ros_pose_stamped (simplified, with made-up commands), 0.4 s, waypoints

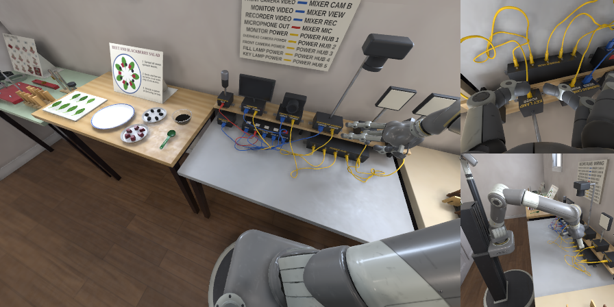R 629 -286 167, 37 18 -91, 18 95 27, 22, tips 0 -25 158, 30 125 157, 0 20 160, -30 125 157. Base. Head 16 52. Camera 12 177 700, 59 17 -79, 28 -96 0
pose: {position: {x: 0.6287, y: -0.2865, z: 0.1671}, orientation: {x: 0.116, y: 0.971, z: 0.116, w: 0.176}}
gripper: {position: 0.0217}
thumb: {thumb_x: 0.0000, thumb_y: -0.0246, thumb_z: 0.1584}
index: {index_x: 0.0303, index_y: 0.1248, index_z: 0.1568}
middle: {middle_x: 0.0000, middle_y: 0.0204, middle_z: 0.1599}
ring: {ring_x: -0.0303, ring_y: 0.1247, ring_z: 0.1567}
base: {forward: 0.0000, left: 0.0000, turn_left: 0.000}
head: {pan: 0.281, tilt: 0.906}

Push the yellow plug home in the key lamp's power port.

pose: {position: {x: 0.6700, y: -0.3146, z: 0.1529}, orientation: {x: 0.078, y: 0.963, z: 0.148, w: 0.209}}
gripper: {position: 0.0096}
thumb: {thumb_x: 0.0000, thumb_y: -0.0212, thumb_z: 0.1564}
index: {index_x: 0.0303, index_y: 0.1225, index_z: 0.1582}
middle: {middle_x: 0.0000, middle_y: 0.0147, middle_z: 0.1575}
ring: {ring_x: -0.0303, ring_y: 0.1217, ring_z: 0.1597}
base: {forward: 0.0002, left: 0.0000, turn_left: -0.001}
head: {pan: 0.282, tilt: 0.906}
